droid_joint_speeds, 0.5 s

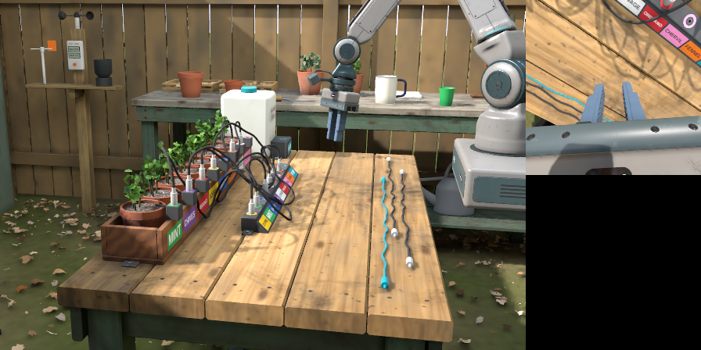R joints 41 27 34 123 -19 30 -35, 481 -72 170, 10 8 -99, 65 -76 0, 23. Torso joints 600. Base. Camera 325 1576 487, 20 -95 -25, -98 -21 1

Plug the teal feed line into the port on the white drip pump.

[-0.11, -0.08, -0.16, 0.07, -0.41, 0.31, -0.20, 0.79, 0.000, 0.000, 0.000, 0.000]
